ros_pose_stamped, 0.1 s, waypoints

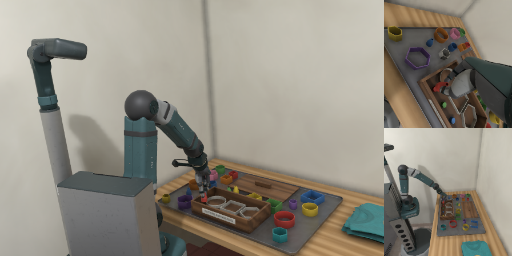R 458 -36 88, -20 -8 -98, 98 3 -20, 4, tips 15 33 124, 15 61 125, 6 44 66. Camera -779 -575 780, 87 40 -29, 39 -92 -8
pose: {position: {x: 0.4580, y: -0.0355, z: 0.0878}, orientation: {x: -0.690, y: -0.716, z: 0.099, w: 0.043}}
gripper: {position: 0.0043}
thumb: {thumb_x: 0.0150, thumb_y: 0.0333, thumb_z: 0.1242}
index: {index_x: 0.0154, index_y: 0.0612, index_z: 0.1251}
middle: {middle_x: 0.0064, middle_y: 0.0440, middle_z: 0.0662}

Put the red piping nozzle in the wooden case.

pose: {position: {x: 0.4558, y: -0.0411, z: 0.0709}, orientation: {x: -0.690, y: -0.715, z: 0.102, w: 0.047}}
gripper: {position: 0.0000}
thumb: {thumb_x: 0.0161, thumb_y: 0.0370, thumb_z: 0.1226}
index: {index_x: 0.0156, index_y: 0.0568, index_z: 0.1239}
middle: {middle_x: 0.0063, middle_y: 0.0439, middle_z: 0.0661}
